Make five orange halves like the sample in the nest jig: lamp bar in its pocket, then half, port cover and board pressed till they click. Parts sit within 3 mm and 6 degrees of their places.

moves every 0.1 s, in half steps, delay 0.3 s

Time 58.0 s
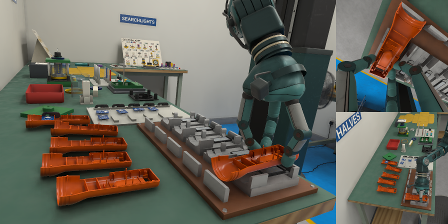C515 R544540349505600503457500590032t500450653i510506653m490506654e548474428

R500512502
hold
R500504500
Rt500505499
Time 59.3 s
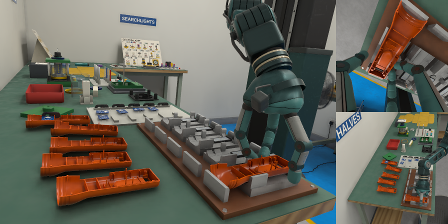C515 R545545350501600501457500590050t500430652i512507652m487508652e548474429

Ri494497500m506497500
Rt500501500i494496499m506497499
hold
Ri496498497m504498498
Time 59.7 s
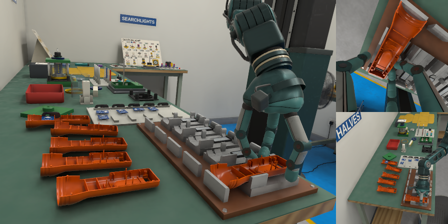C515 R545545350501600501457500590044t500437653i512507653m488507653e548474429

Ri500500498m501500498
Ri505503500m496502499
R502498498i506503500m494503500
R500492500i506503500m494503500
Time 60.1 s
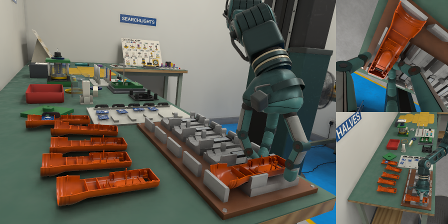C515 R544545350501600501457500590038t500438653i508505653m491505653e548474429

R498476502
R494462502i501501500m499500500
R472452497500498502500t500501500i497498500m503498500
R444452492
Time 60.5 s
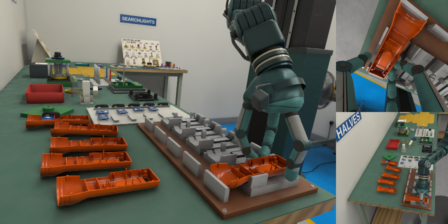C515 R545544350501600500457500590045t500438653i513507652m487508652e548474429

R411468483498498502500t500502500i497498500m503498500
R385488480498496504500i498499500
R375500478498496506500
R373502478
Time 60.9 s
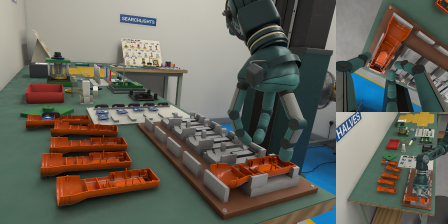C515 R538535349500600500456500590043t500439653i513507652m488507652e547474429

R373500478498498504500
R375498478498496506500
R381500480498496506500
R395500481498496506500
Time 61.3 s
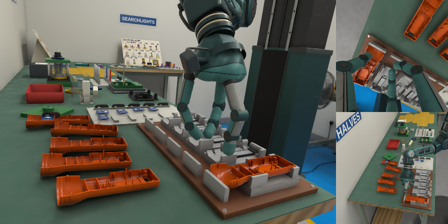C515 R513534344497600498454500589040t500440653i511506652m489506652e539471418

R424504488498498504500
R456506493
R482504497
hold
